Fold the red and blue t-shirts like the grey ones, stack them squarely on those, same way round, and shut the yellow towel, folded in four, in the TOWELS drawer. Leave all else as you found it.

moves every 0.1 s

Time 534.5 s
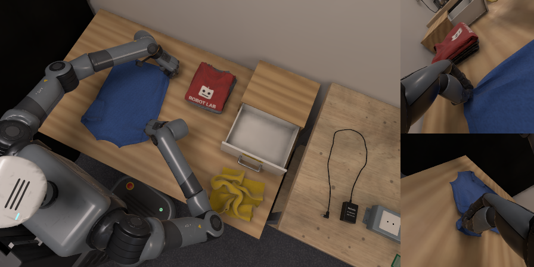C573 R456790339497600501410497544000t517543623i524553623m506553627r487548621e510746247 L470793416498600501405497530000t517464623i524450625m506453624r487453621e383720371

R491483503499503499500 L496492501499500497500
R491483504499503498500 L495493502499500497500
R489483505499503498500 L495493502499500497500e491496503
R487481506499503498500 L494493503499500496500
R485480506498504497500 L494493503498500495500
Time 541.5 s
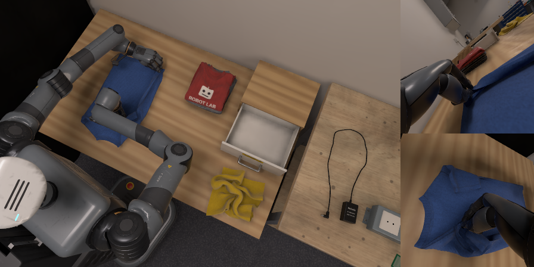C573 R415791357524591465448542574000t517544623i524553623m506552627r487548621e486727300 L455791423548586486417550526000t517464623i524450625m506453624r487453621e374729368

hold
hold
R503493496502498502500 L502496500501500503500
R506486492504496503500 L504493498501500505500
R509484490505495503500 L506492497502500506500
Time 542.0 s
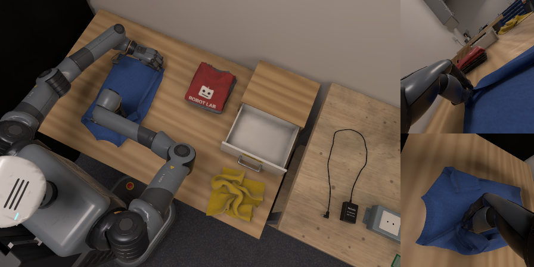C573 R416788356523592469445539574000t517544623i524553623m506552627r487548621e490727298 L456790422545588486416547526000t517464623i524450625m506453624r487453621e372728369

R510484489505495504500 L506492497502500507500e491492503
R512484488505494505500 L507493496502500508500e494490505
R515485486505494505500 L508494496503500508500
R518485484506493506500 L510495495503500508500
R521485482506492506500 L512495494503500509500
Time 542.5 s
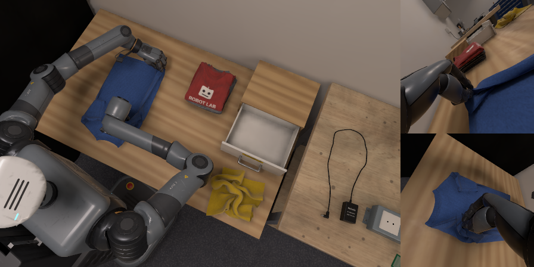C573 R424779349517597482434525570000t517544623i524553623m506552627r487548621e505726288 L460787421531595491410533528000t517464623i524450625m506453624r487453621e369724371

R524488481506492507500 L513497494503500510500
R527493481507493507500 L512498494503500510500
R529502480506494507500 L512501494503500509500
R529510480505495506500 L512503494503500509500
R528516482504496506500 L511505495503500508500
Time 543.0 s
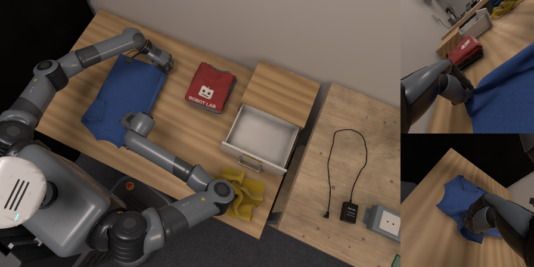C573 R438778339506600495423507563000t517544623i524553623m506553627r487548621e520725266 L466787418513599496405514529000t517464623i524450625m506453624r487453621e374720372

R526519484504496505500 L510506496503500508500
R522519487503497504500 L508507497503500507500
R517518489502498504500 L507507496502500506500
R514518491501498503500e505496484 L506506497502500505500
R512518493501498502500e503497489 L505506498502500505500
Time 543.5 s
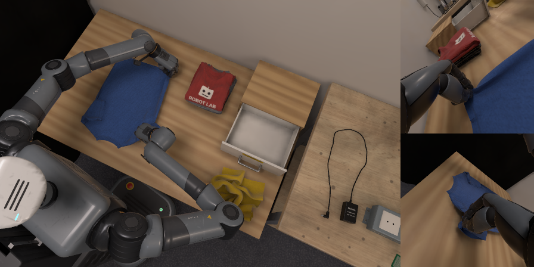C573 R449788332497600501419497559000t517544623i524553623m506553627r487548621e525724250 L470791416501600500404501530000t517464623i524450625m506453624r487453621e381719372

R510518494501499501500m500486493e501500491 L505506498502500505500
R508516495501499501500 L505506498502500504500
R504509497501499501500
R501503499
hold
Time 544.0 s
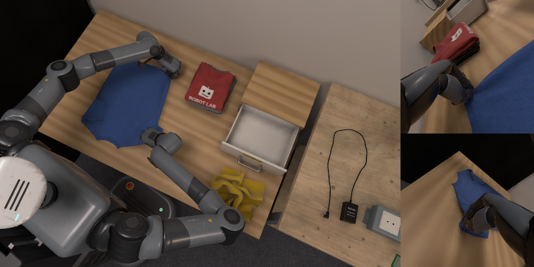C573 R452794331495600503418495557000t517544623i524553623m506552627r487548621e525724247 L472793415495600502405495529000t517464623i524450625m506453624r487453621e385719371

hold
hold
hold
R501501499500499501500t503521490i500494497m500491494r500502500
R501502500501499501500t501502497i501506500m500506499r499510501
R501502500501499502500t500483501i501514501m500515498r498519500
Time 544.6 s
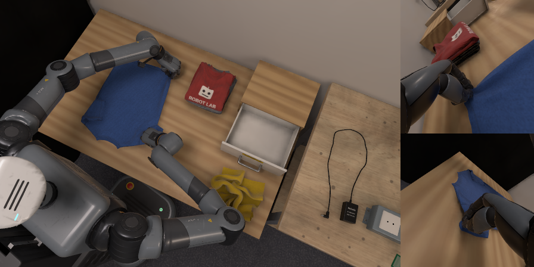C573 R452795331495600503418494557000t518545622i524554623m506555626r487552622e525724247 L472793415495600502405495529000t517464623i524450625m506453624r487453621e385719371

R500502499501498503500t499476502i502518502m500517499r498520500
R500502500502498502500t499473502i502520502m500514499r499514499
R500501500t499484500i501516500m500515498r499509499
R502502499501498501500t499488500i500505500m500507499r499505499
R504502499501497502500t499491500i500499500m500502500
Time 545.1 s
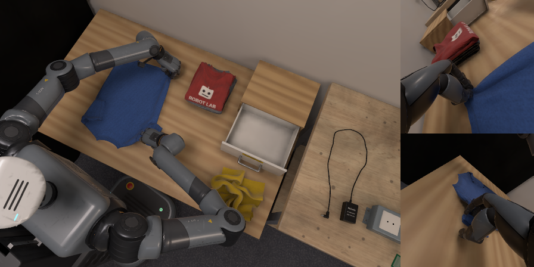C573 R452795331492599505417490554039t517522623i526578624m506576624r485573621e526723247 L472793415495600502405495529000t517464623i524450625m506453624r487453621e385719371

R506502499501497502500t500491500i500496500
R506502499501497502500t499492500
R507502499501496502500t499492501
R508503499501495502500
R509503499500494502500
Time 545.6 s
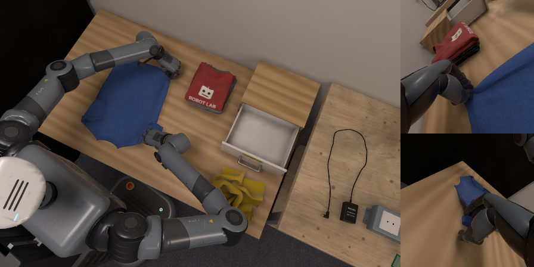C573 R455794330487599507413485547040t518519623i526575624m506575624r485575621e527719247 L472793415495600502405495529000t517464623i524450625m506453624r487453621e385719371

R510503499500494501500t498493501
R510503500501495501500t497492501
R509503500501495501500
R509503500500495501500
R508503500500495501500t497492501
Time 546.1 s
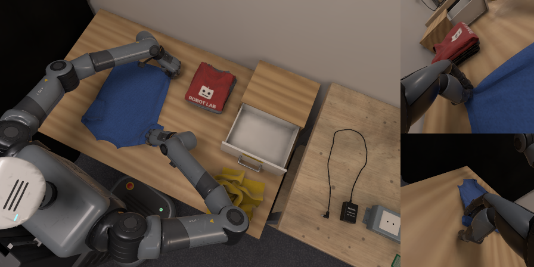C573 R459794330485599506409484538040t518518623i526575624m506575624r485575621e528718248 L472793415495600502405495529000t517464623i524450625m506453624r487453621e385719371

R507503500500496501500
R507502501501497501500e500499502
R505503500t497493500
hold
hold
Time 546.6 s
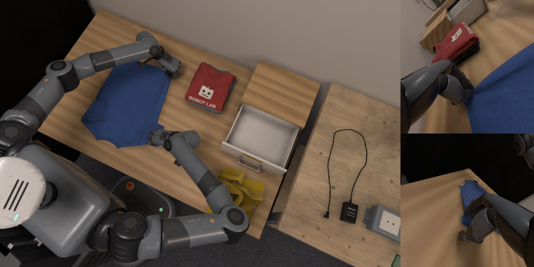C573 R461794330484598506408483534041t516518624i526575624m506575624r485575621e528717248 L472793415495600502405495529000t517464623i524450625m506453624r487453621e385719371

Rt498494500
R501502501500499500500t499499500i500498500m500498500r500498500
R500496502499499498500t500504500i500496500m500496500r500496500
R499488503499500496500t501500500i500501500m500501500r500496500
R498484504498499495500t501509499i500497500m500499500r500496500
R499484505498498494500t502517496i499492498m500496499r500496500
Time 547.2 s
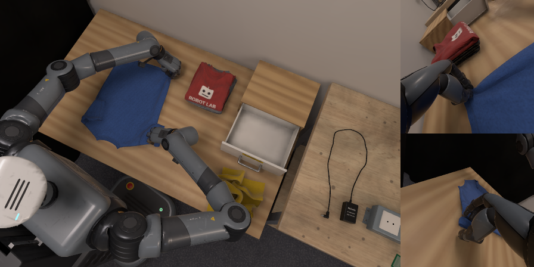C573 R461790331489599503407488534037t517520623i526573624m506574624r485571621e528714251 L472793415495600502405495529000t517464623i524450625m506453624r487453621e385719371

R501487507498496493500t500501500i500499500m500500501r500500501
R504490510498495494500t500506499i500496500m500497500r500497500
R505494511498496495500t499493502i500503501m500500501r500502500
R504497509499497496500r500502500
R502499505499498498500
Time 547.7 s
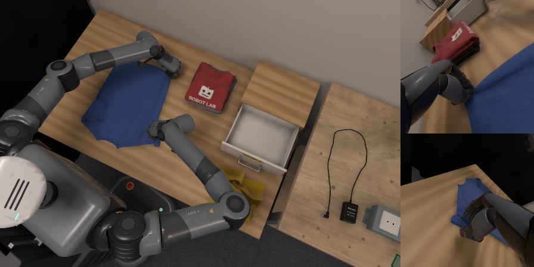C573 R463785335499600500404499528027t517526623i526569624m506571625r485569621e528711258 L472793415495600502405495529000t517464623i524450625m506453624r487453621e385719371

hold
hold
hold
R495500499501499501500
R489500499501498503500
R486501499501498505500
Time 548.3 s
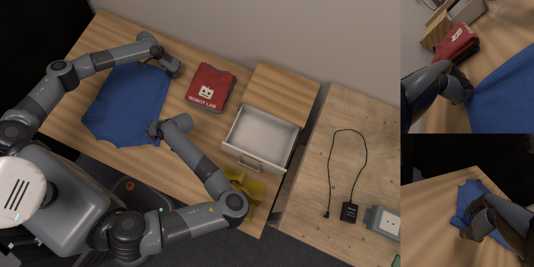C573 R461785336497600500403498525032t516523624i526571624m506571625r485571621e527712259 L472793415495600502405495529000t517464623i524450625m506453624r487453621e385719371

R485503499502498506500
R485504498502498507500
R487505498502498508500
R490506499502497508500
R494508499502497507500
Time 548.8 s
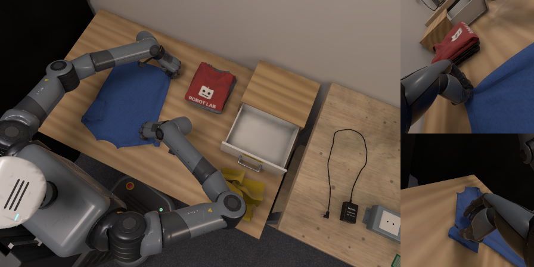C573 R453788335484599503403484520032t516523624i526571624m506571625r485571621e526718258 L472793415495600502405495529000t517464623i524450625m506453624r487453621e385719371

R497510499501498504500e498506500
R499512499500499502500
R499512499500499501500
R500510499
R503506499500498500500
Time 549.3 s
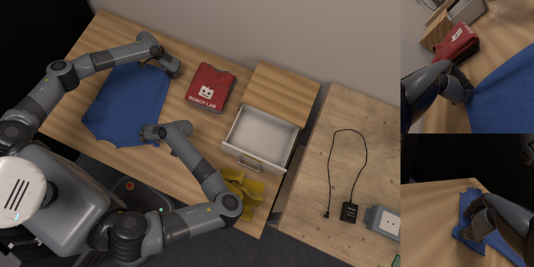C573 R452793335480598503404479517031t516523624i526571624m506571625r485571621e524721259 L472793415495600502405495529000t517464623i524450625m506453624r487453621e385719371

R506503499500496500500
R508502499500495499500t500497500
R510502499500495499500
R512502499499494499500t500495501
R512502498499494499500t500495501
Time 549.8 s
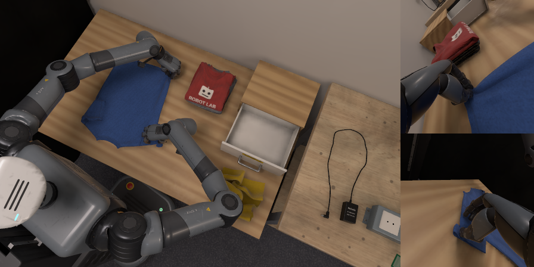C573 R456794334481598501402480509029t517526623i526571624m506571625r485571621e524721260 L472793415495600502405495529000t517464623i524450625m506453624r487453621e385719371

R511502499500494499500t500494501
R511502499500494499500t500493501
R510502499500495499500
R508502498499496499500t500493501
Rt500493501
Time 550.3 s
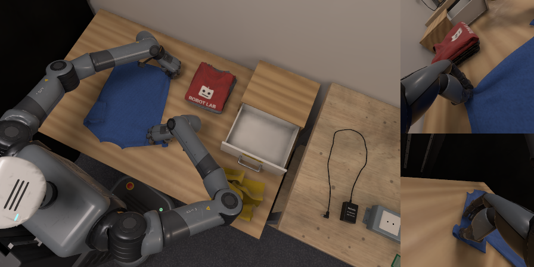C573 R461794334482598499402482499031t517524623i526571624m506571625r485571621e524721261 L472793415495600502405495529000t517464623i524450625m506453624r487453621e385719371

Rt500493501
Rt500493501
hold
Rt500495501m500498500r500499500
R502504500500500497500t500500501m500499499r500495500
R503505500500500494500t501511498i500494499m500496499
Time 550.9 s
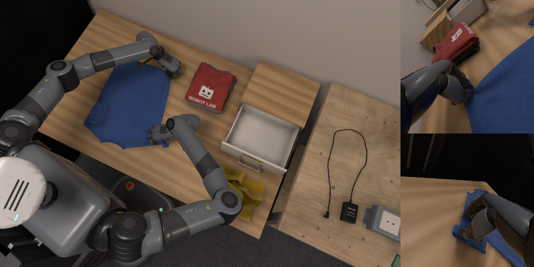C573 R462794334486599499401486498028t517525623i526571624m506570624r486568621e524720261 L472793415495600502405495529000t517464623i524450625m506453624r487453621e385719371

R503505500500500493500t502521494i499488497m500494498r500495500
R503505501500500493500t502521493i499487497m500493498
R501503501500500495500t501512496i499492498r500497500
Rt500499501i500499500m500497500r500497500
Rt499493503i500502501r500496500
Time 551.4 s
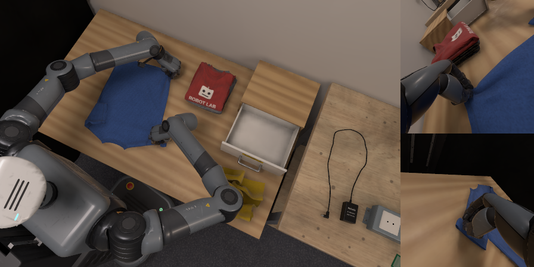C573 R463795334494600499400494499002t518543619i525559622m506563623r486563621e524719263 L472793415495600502405495529000t517464623i524450625m506453624r487453621e385719371

Rt499491504i500503502m500499501
Rt499492503i500503502m500500501r500497500
R501501499500500499500t499497502i500500501m500499501
Rt500507498i500494498m500496499r500498500
R500502499t502517494i499488496m500493498r500498500
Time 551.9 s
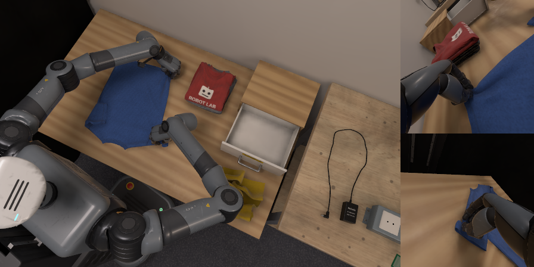C573 R463795334495600500400495498002t517541621i525558623m506561623r486559621e524718263 L472793415495600502405495529000t517464623i524450625m506453624r487453621e385719371

Rt502519492i499488496m500492498r500498500
Ri499491497r500498500
R499501500i499491497m500495499r500498500
Rt503511495i499490496m500495499r500498500
Rt503512495i499489496r500498500
Rm500496499r500498500
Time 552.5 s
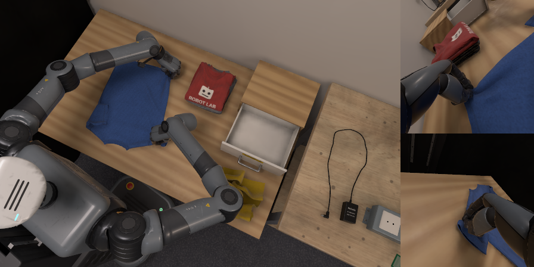C573 R463795334495600500400495498000t516549618i524556623m506554622r487555621e524718263 L472793415495600502405495529000t517464623i524450625m506453624r487453621e385719371

Ri499488496m500496499r500498500
Rt504513494m500495498r500498500
Ri499487495r500498500
Rt504514494r500498500
Rm500496499
hold
Ri499486494r500499500
Rt503514493m500495498
R500500500e500497503
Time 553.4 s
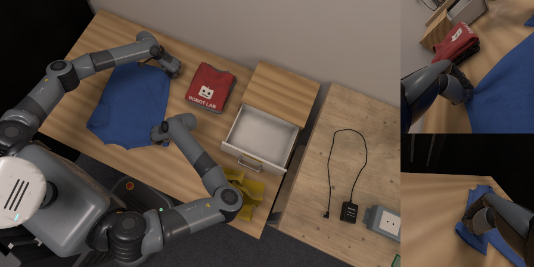C573 R463795334495600500400495498000t516549619i524555624m506553623r487551621e524718263 L472793415495600502405495529000t517464623i524450625m506453624r487453621e385719371

R497495500500502500500 L499499500499500499500
R494489502500504499500 L498497501499500498500
R492485503500504498500 L497495501499500497500
R491483503500504498500 L497494501499500496500
R490483503500505498500 L496494502498500496500
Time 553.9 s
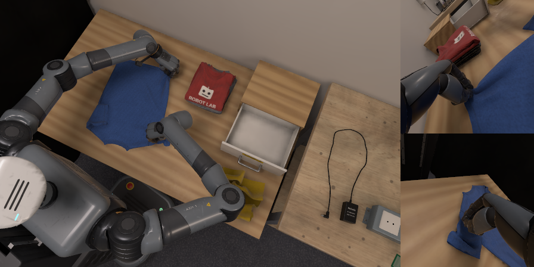C573 R459789335497600500400497506000t516549619i524555624m506553623r487551621e525715263 L471791416501600500404500529000t517464623i524450625m506453624r487453621e382719372

R488483504500506498500t500493505i500498501m500498502r500496500 L496494502498500496500
R485483505499507497500r500501500 L495494502499500495500
R482483505499507496500t500495503i500496500r500501500 L494494502498500495500
R478483507499507495500t501503499i499493498m500497499 L492494503498500494500e489499502
R477484507499507495500t500501500i500496499m500499499r500501500 L492494503498500494500
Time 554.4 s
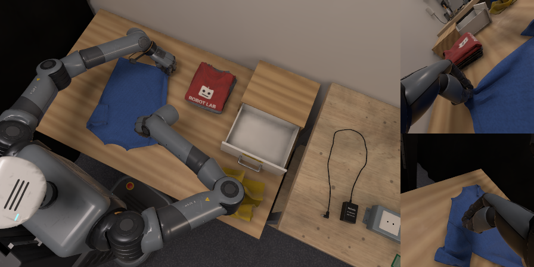C573 R449779338505600498402505518000t517545623i524555625m506551625r487551621e525711268 L468787417510599497405511529000t517464623i524450625m506453624r487453621e377719372

R485490504500504497500 L495497501498500496500
hold
Rt500500499
Rt500499500
R500500500t500500499
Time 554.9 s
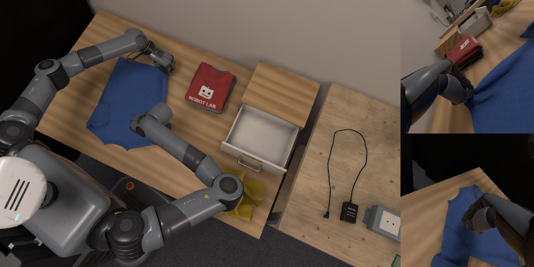C573 R447778338506600498402507521000t517544623i524555625m506551625r487552621e524710271 L467787417513599496405513529000t517464623i524450625m506453624r487453621e375720372

Rt500501499 L499500500
hold
Rt500502499m500499499
R503500499500499500500t500499500i500498499m500501500r500502500
R509500499500498501500t500490501i501507500m500507500r499508500
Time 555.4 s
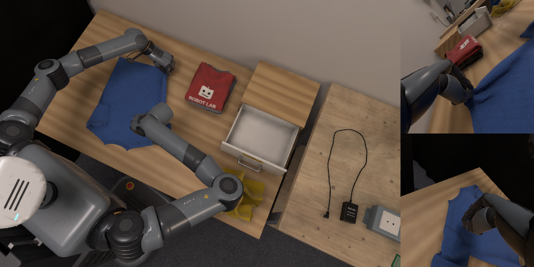C573 R448778338506600498402507520000t517544622i524555625m506551625r487552621e524710270 L467787417513599496405513529000t517464623i524450625m506453624r487453621e375720372

R514500498501497502500t500481501i501515501m500521503r498519501
R516501497501496503500t500479501i501512500m500514500r499515500
R518503497500495503500t500486500i501511499m500511499r499508499
R519504498500494503500m500505498r500505499
R520506499501494503500t500498500
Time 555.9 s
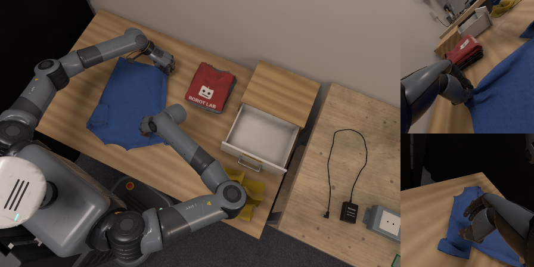C573 R457779337501600500401501511033t517522623i526571624m506571624r485570621e526710265 L467787417513599496405513529000t517464623i524450625m506453624r487453621e375720372

R519507499501494503500
R518510498500494503500
R518515498500494503500
R515518499500495502500
R509519500500496502500
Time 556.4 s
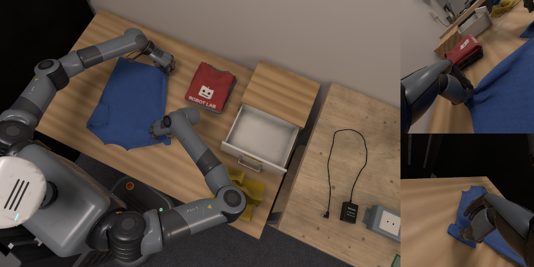C573 R467787337495600500400495500034t517521624i526572624m506572624r485572621e526714262 L467787417513599496405513529000t517464623i524450625m506453624r487453621e375720372

R504518500500497501500
R501517500
R501515500e498503503
R500513500
R500509500
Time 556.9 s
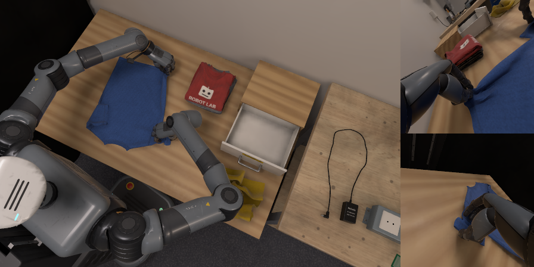C573 R467795337495600500400495498034t517521624i526572624m506572624r485572621e524717264 L467787417513599496405513529000t517464623i524450625m506453624r487453621e375720372

hold
hold
hold
Rt500506500i500496500m500496500r500496500
hold
Ri500496500m500496500r500496500
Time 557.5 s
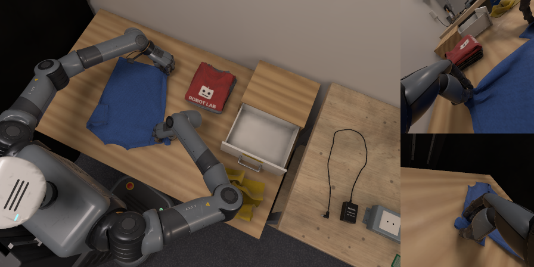C573 R467795337495600500400495498029t517524624i526569624m506569624r485569621e524718264 L467787417513599496405513529000t517464623i524450625m506453624r487453621e375720372

Rt500505500i500496500m500496500r500496500
Rt500505500i500496500m500496500r500496500
Rt500505500i500496500m500496500r500496500
Rt500506499i500496500m500496500r500496500
Rt500506499i500495500m500496500r500496500
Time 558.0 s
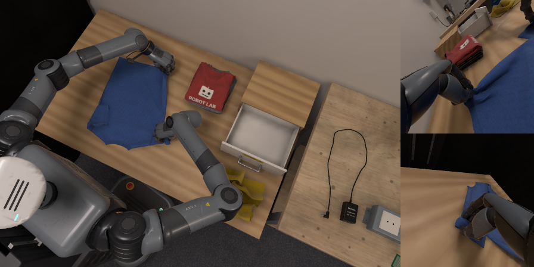C573 R467795337495600500400495498017t517529624i525563625m506563624r486563621e524718264 L467787417513599496405513529000t517464623i524450625m506453624r487453621e375720372

Rt500506500i500495500m500496500r500496500
Ri500495500m500496500r500496500
R501502499t500504500i500495500m500496500r500496500
Rt500506500i499494500m500496501r500495500
Ri499494500m500496501r500495500
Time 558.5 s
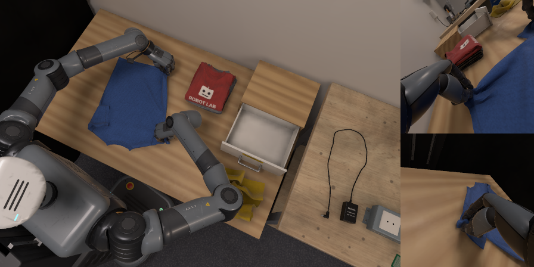C573 R467795337495600500400495498006t516535624i524557625m506558625r487556621e524718264 L467787417513599496405513529000t517464623i524450625m506453624r487453621e375720372

Rt500506499i499493499m500495500r500495500
Rt501508500i499492499m500494500r500495500
Rt501504499m500494500r500495500
Rt501505499i500495499m500499500r500495500
Rt502518494i499488496m500495497
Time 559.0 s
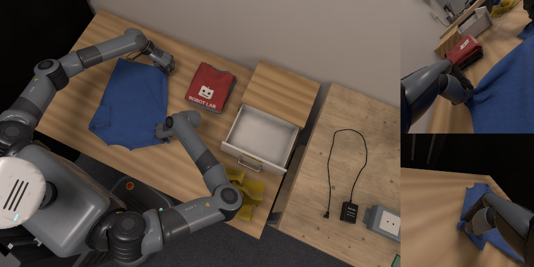C573 R467795337495600501400495498003t516535625i524554626m506554625r487549621e524718264 L467787417513599496405513529000t517464623i524450625m506453624r487453621e375720372

Rt504529489i499483493m500492496
Rt505535484i498479490m500490495
Ri498479491
hold
hold
Rt506533485
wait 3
